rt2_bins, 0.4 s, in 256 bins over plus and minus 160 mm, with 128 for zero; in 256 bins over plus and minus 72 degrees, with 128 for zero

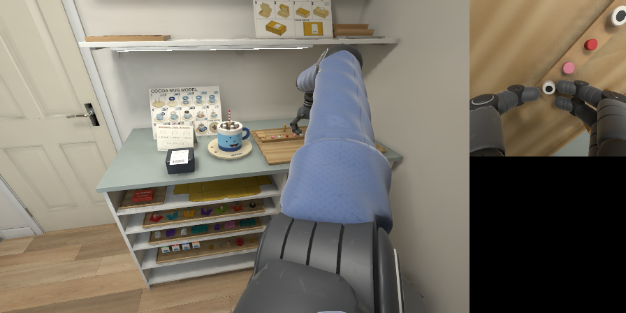R 302 -1234 29, 3 -3 -100, 98 -19 4, 24, tips 0 -24 159, 15 22 160, -15 22 160. Base. Head -60 32. Camera 98 -89 559, 43 -73 -53, -86 -51 0

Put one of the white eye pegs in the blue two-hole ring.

0 128 128 126 128 128 128 215 128 128 128 128 128 128 128 128 128 128 128 128 128 128
